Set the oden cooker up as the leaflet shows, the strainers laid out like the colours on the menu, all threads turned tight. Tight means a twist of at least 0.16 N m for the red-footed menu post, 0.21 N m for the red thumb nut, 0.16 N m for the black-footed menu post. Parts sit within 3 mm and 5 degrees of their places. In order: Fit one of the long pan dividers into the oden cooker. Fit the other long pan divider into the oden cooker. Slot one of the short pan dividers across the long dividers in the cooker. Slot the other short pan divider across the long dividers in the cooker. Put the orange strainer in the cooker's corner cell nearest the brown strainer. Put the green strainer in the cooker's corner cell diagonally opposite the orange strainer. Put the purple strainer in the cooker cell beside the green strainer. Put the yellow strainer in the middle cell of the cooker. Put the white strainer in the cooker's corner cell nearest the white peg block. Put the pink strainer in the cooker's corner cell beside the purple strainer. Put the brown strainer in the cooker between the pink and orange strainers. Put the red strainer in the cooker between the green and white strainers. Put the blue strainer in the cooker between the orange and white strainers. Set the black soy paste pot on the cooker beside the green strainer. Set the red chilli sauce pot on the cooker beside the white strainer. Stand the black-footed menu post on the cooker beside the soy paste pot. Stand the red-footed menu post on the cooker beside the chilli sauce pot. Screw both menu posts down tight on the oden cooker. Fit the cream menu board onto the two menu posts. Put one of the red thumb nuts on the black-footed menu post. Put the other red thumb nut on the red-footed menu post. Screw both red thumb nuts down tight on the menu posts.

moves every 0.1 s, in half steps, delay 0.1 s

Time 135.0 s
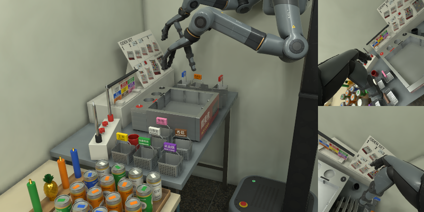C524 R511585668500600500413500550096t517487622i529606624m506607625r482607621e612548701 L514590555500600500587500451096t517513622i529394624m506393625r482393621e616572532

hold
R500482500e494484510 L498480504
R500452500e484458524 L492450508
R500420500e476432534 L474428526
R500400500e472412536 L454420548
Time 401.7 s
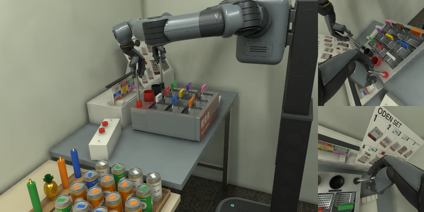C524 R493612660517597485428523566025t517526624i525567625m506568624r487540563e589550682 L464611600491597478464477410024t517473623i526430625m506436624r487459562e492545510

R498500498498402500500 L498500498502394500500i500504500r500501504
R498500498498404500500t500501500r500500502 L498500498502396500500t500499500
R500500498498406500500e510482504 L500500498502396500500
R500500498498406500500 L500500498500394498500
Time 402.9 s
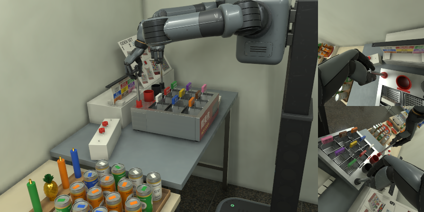C524 R492612660503598522489522403008t517534624i525559625m506559625r487540567e578549677 L464611600519598511586478547008t517466624i525441625m506441625r487460566e492547517

R502500500500442500500m500494499 L504500498500436498500t501494498i500504499m500502499
R500498500500480500500t501514496i499491498m500495498r500500499 L504500500500478500500t502482493i499510496m500508496r500500498
Rt502527490i499485495m500492495r500500497 Lt504471487i499516494m500514492r500500497
R502498500502500500500t502526490i499485495 Lt503476490i499513495m500512494r500500497
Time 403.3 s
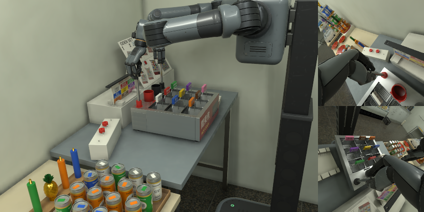C524 R492612660496598521514522403004t517536624i525559625m506554624r487540565e574550675 L464611600516597516569478569005t516463623i525442624m506441624r487460565e493550521

R502500498502506500500i499484494r500500497 L502498500500508500500t504476490i499513495m500513494r500500497
R500500498502542500500r500500497 L500500500500546498500t504473488i499515494m500514493r500500497
R500500500502578500500r500500497e538492520 L500500502500586498500t504475489i499514495r500500497e494482456
R498500500502594500500t504524490r500500497 L502498502502606500500t503477490i499512495m500512494r500500497
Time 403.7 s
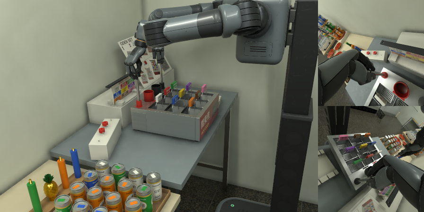C524 R492612660503597522485523404004t516537623i525559625m506554623r487540561e579549678 L464611600520597509588478542005t517463623i524442624m506442624r487460561e492548517

R498500500502598500500t505527488i499483493m500492496r500500497 L502500502502610500500t503479492i499511496m500511495
R498500502500598500500t506530486i498482492m500491495 L500500502502608498500r500499498e500482450
R498500502500598500500t506533484i498480491m500489494r500501498 L502500502502608498500i499512496r500499498
R498500504502600500500i498480492 L502500504502610500500t500479491i499513495
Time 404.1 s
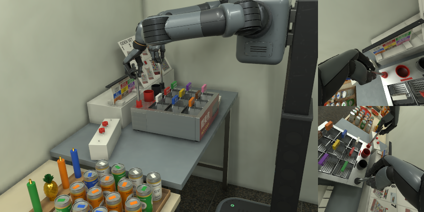C524 R492612660518597514424523439003t516537623i525559625m506554623r487540558e588547682 L465611600521597491591477464004t520463623i525441625m506444624r487459558e492544506

R498500504502600500500r500501499 L502498504502610500500m500508495r500499499
R498500504502596500500t507533484m500490495r500501499 L502498504500608500500t497479491i499515494m500508495
R498502504500596500500e508498502 L502498506500606500500t497476489i498519492m500509494r500498499
R500502506500594500500 L502498506500604500500t496474487i498521491m500510494
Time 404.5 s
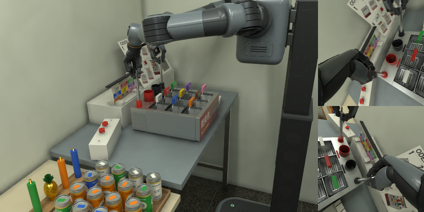C524 R492612659522597498403523506003t516537623i525558625m506554623r487542557e593546683 L465611599508597478536477410000t523460622i525440625m506447623r486458557e493543502

R500502504502594500500 L502498506500606498500m500508494
R500502504502596500500 L502496504500608498500t493476488m500507495
R500502506502598498500 L504496504500610500500t491477489i498522491e498512546
R500502506500600498500 L504496506500612500500
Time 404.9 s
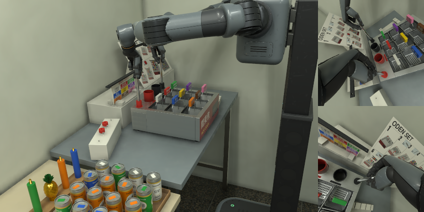C524 R492612659516598484431522568003t515536623i524558625m506554623r487542557e589549682 L464612599490597480460477411000t527455620i525439625m506451622r486457556e492545509

R502502504500598498500t507529487i499483493m500492496r500501499 L506496506498612500500t490484492i498520492m500503497
R502502504500600498500t504513496i499494498m500496498r500501500e452518480 L506494504498612500500t496495498i499509497m500500499e506502572
R502502504500596498500t502500500i500501500m500499500r500499500 L508494504498608500500t498504501i500501500m500497501
R504502502500566498500t503499500i500502500m500501500r500499501 L506494502498574500500t498506502i500499500m500495502
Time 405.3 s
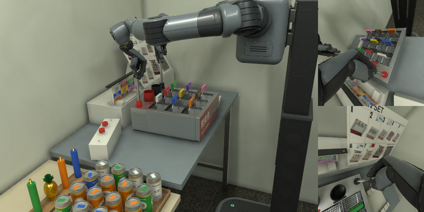C524 R492612660501597478494522597005t511535624i524557625m506555623r486542557e580554678 L464612600479597494408478469000t530452619i525438625m506454620r486457556e493547523

R502500500500526498500t504499500i500503500m500502500 L504494502498530500500t497506502i500498500m500494502
R500500500500506498500t503500500i500503500m500503500 Lt496505501i500497500m500493502
Rt502498499i500505500m500504500 Lt495508502i500496500m500490502
Rt502494499i501507500m500510501r500499504 Lt493516503i500496499m500483503r500501504
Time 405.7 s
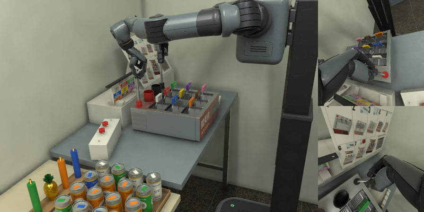C524 R492612660498597478506522597011t515532624i525562625m506558623r487542557e578555676 L464611600478598497404478481000t530458620i525435625m506448621r486457556e493547526

R502500500500496500500t502493499i500505500r500499505 L502500500498498500500t491519503i500498499m500481503r500501505
R500500500500466500500t501496500m500505501r500499506 L502500500498464500500t489516502m500488503r500501505
R498500500500428500500t500500501r500499505 L500502500498418500500t492504501m500498501r500501505e494494450
R498500498498408500500r500500504e540476522 L498500498500396500500t496498500i500501500r500501505
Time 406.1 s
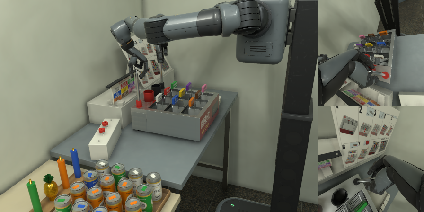C524 R492612660505597478480522595023t517526623i525567625m506566625r487540564e582553678 L465611600480597489414477454028t518477624i525433624m506431625r487458562e493547521

R500500498498404500500t500501500 L498498498502392500500t499496500m500503500r500501504
R500498498500402500500 L498500500500390500500
R500500498500402500500 L498500500500392500500r500501501
R500500500498404500500 L498500500502392500500e502476452
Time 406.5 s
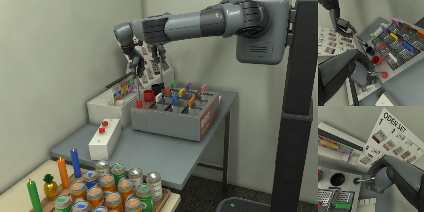C524 R492612660519597488420522556022t517527623i525567625m506566625r487541566e590549682 L465611600494597477476477406022t517473624i525434624m506434625r487459566e492544508

R500500498498406500500 L498500500502396500500
R500498498498408500500 L498500500500396500500
R500500498498408500500e502482502 L500502498500396500500
R500498498498406500500 L498500498500394500500
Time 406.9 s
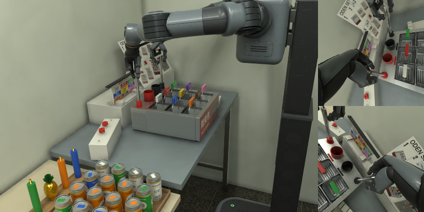C524 R492612660523597502403523491022t517527623i525567625m506566625r487541566e592546683 L465611600511597480550477417022t517473624i525434624m506434625r487460567e493541503

R500500498498402500500i500499500 L498500498500392500500t500499500m500501500
R500500496498400500500t500504500i499494500m500495500 L500500500500390500500t500494500i500504500m500505500e498508524
R502500498498402500500 L500500500500390500500m500505500
R502498498498402500500t500504500i499494500m500495500 L498500498500390500500t500495500i500504500m500505500
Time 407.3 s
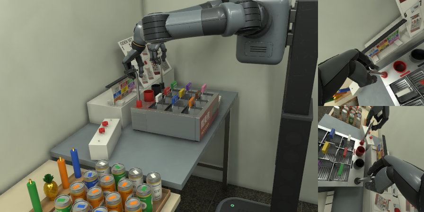C524 R492612660515597516434522428016t517530623i525562625m506562625r487541566e587547681 L465611600522597495595477480015t517469624i525437624m506438625r487460567e492543507

R502498498500400500500t500504500i499494500m500495500 L498500498500390500500t500495500i500504500m500505500e500514550
R502500500500402500500t500504500i500499499m500495500 L502502498498390500500t500495500i500504500m500505500
R504500500500402500500t500504500m500495500 L504500498498390500500t500495500i500505500m500506500e504514558
R502500500500428500500t500499500i500500499m500495500 L504502498498418500500t500498499i500501500m500502499
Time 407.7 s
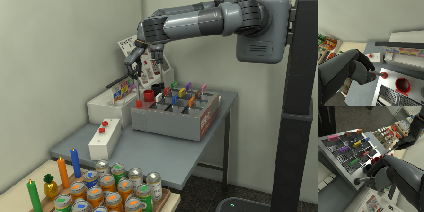C524 R492612660500597522500522403008t517534624i525561625m506557625r487541566e576549677 L464611600518597514579477557007t516465624i525441625m506442626r487460567e492547519

R500498502500468500500t500506498i500495499m500497498 L504500500498464498500t502485494i500506497m500507496r500500499
Rt502519493i499488496m500493495r500500498 L504500500498492498500t504473488i499511495m500512493r500500497
R502498500t503528488i499483494m500489493r500500497 Lt505467484i499516493m500517491
Ri499483494 Li499515494r500500497
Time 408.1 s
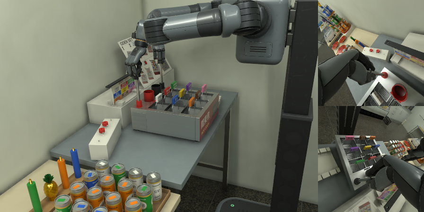C524 R492612660497597522514522404003t516537623i525560625m506552622r487541564e574550675 L464611600516598515568478569005t516463623i525442624m506442625r487460564e493548522

R502498498500524500500t503520492i499485495m500495498r500500497 L502498500502512500500t505469485r500500497
R500498498502560500500m500497499r500500497e528494516 L502498500502530500500r500500497
R500500500502582500500t504520492 L500498500502542498500r500500497
R500500500500590500500t505522491i499485494m500496498r500500497 L500498502500546498500
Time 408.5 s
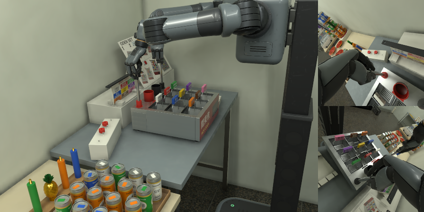C524 R492612660506597522478523405002t514537623i525559625m506552622r487541561e579549678 L465611600519597512580478555004t517463623i525441624m506443625r487460560e493547519

R498500502502590502500t507524490i499485494m500494497e548482522 L500498502500546500500i499516493r500499497
R498500502502590500500t509527488i499484493m500492496r500501497 L500498502502544500500i499517493m500512493
R498500504502592500500t511529486i499483492m500490495 L498498502502544500500e498486476
R500500504502590502500t513529486m500491495 L498498502502544500500t501471486r500499499
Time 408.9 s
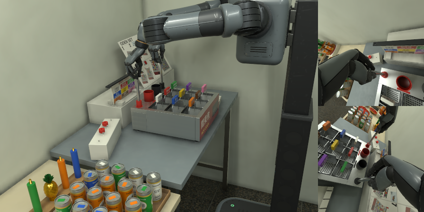C524 R492612660518597514423523440000t510538622i524558624m506552622r487541558e588545682 L465611600521598505594478525002t520462623i525440624m506447623r487459558e492545514

R500500502500568502500r500501499 L498498502502534500500
R500500500500532500500t515528487i499483494m500495498
R500500500 Lt498472486i499518492m500509494r500499499
R500500500500494500500t516527487i499482492m500492495 L500500500500498500500
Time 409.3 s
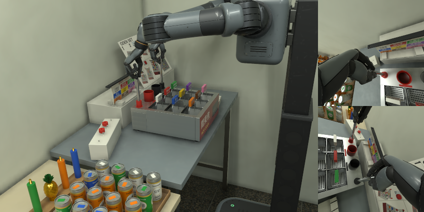C524 R492612660521598507409522466000t510539621i525558625m506550622r486542557e591545683 L465611600522598502597478511001t521461623i525440624m506448623r487458557e492544511

hold
hold
Lt497472486m500509495
hold
L498498502500510498500
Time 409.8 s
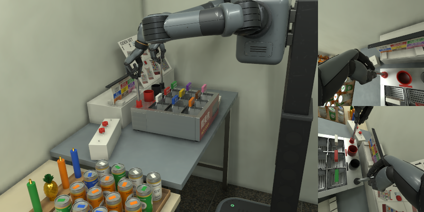C524 R492612660520598507410521463000t511538622i525559624m506549621r486542557e591545683 L465611600522598502597478511001t521461623i525440624m506447623r486457556e492544512

Rt516528486 L496494502500528498500t496472486
L496492502502542498500
L496492502502546500500
L496492502502536500500
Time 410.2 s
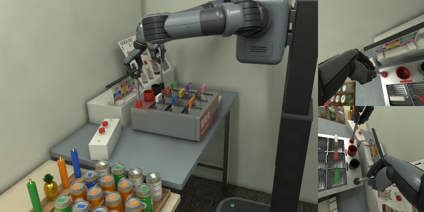C524 R492612660520598507410521463000t512538622i525559624m506549621r486542557e591545683 L465611600522597496596477485000t521460622i525439624m506449623r486457556e492544508

L496492502502518500500t494473486i498520492m500507495
Rt517528486i498481492
R500500500500500500500 L500500500500500500500
hold
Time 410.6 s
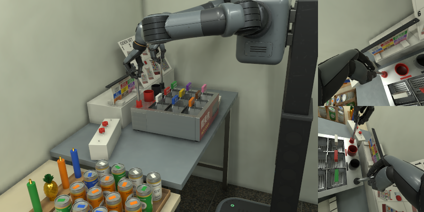C524 R492612660520598507410521463000t513538622i525559624m506549621r486542557e591545683 L465612600522597494595478478000t521460622i525439624m506449623r486457556e492544507

Lt493474487m500506496
hold
hold
R500498498500500500500 L500500498500500500500t492474487
hold
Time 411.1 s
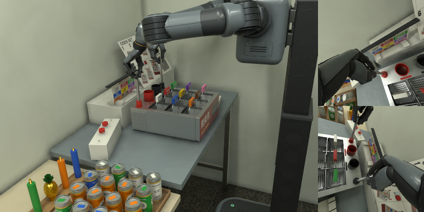C524 R491612661519598507409521463000t516538622i525559625m506546619r486542557e591545683 L465612600521598494595478478000t520460622i525439624m506449623r486457556e492544507

hold
Rt510527487i498479491m500498499
Lt511474487
Lt512474488i499518493m500509494
R504500490t506517493i499487495 L504498500t507484494i499511496m500506496
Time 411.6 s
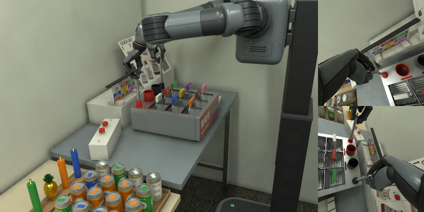C524 R491612662519598507409521463000t519539622i525559625m506543618r486542557e591545683 L465612600521598494595478478000t509459621i525440624m506448622r486457556e492544507

R506500488t501503499i500498499m500500499 Lt500498499i500502500m500501500
R506500486t500499500i500501500m500501500 L504498502500500498500t499501499i500499500m500498501
R506500488t501499500i500501500m500502500 Lt499502499i500499500m500497501
Rt502498500i500501500m500503501 Lt499502499i500498499m500496500
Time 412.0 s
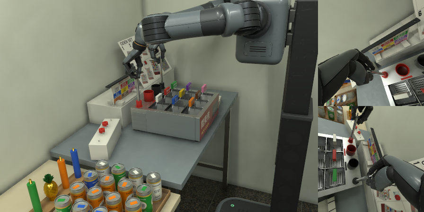C524 R492612661519598507409521463001t517535623i525562625m506544618r486542557e591545683 L465611600522597494595477478003t508462621i525438625m506447623r486457556e492544507

R504500494500500498500i500502500m500503501 Lt500502499m500496500
Rt501495500i501507500m500513503r500499503 Lt502509501i501493500m500488501r500501503
Rt500487500i501512499m500518504r500499505 Lt505514502i501487500m500482501r500501505
Rt499481500i501515500m500526505r500499505 Lt506518502i502482500m500476500r500501505
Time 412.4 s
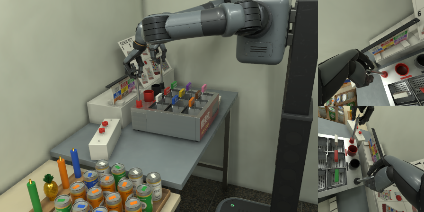C524 R492612660520598507410521463018t518529623i525569625m506557621r487541560e591545683 L465611600522597494595477478021t510470622i526430624m506435624r487458559e492544507

Rt499487500i501509500m500522503r500499505 Lt505513502i501490500m500486500r500501506
Rt499494500i500503500m500512502r500499505 Lt504507501i500498500m500495501r500501505
Li500503500m500501501r500501504
hold
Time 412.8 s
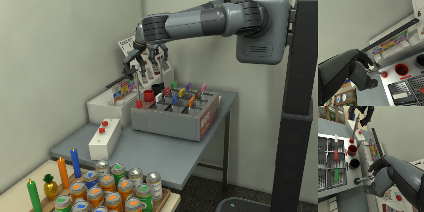C524 R492612660520598507410521463045t517516623i526577625m506577624r487540566e591545683 L465611600522597494595477478045t516483623i526421624m506422624r487460565e492544507

Rr500500501 Li500502500m500501500
hold
hold
R500498500496504500500 L500500498502494502500
R500496500486514502500 L500498498508482504500
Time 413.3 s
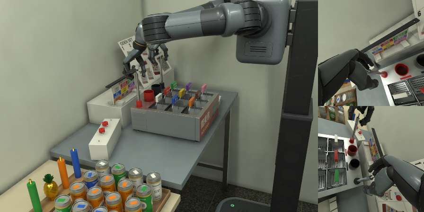C524 R492612660520598506409521464045t517516623i526577625m506577625r487540567e591545683 L465611600522598495595478479043t516483623i526423624m506423624r487460566e492544507

R502500504472522502500 L500498496514468508500
R502510508452526504500 L500496496520450510500
R502520510438524506500 L500500494530444512500
R502536510436516508500 L502514492544456520500
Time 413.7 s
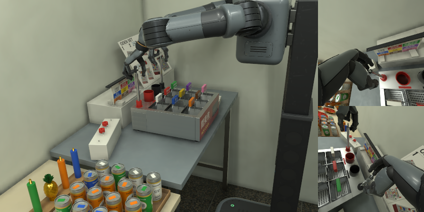C524 R492614660516594471403509476044t517516623i526577625m506577625r487540567e595549683 L464611599513598517599486509043t516483623i526423624m506423624r487460566e493548503

R500556506448508508500 L504530492554470528500e520550438
R498580502474504504500 L504546490550484528500e524556446
R498596498 L506566492538494522500e524558464
R500594498 L506586496518498512500
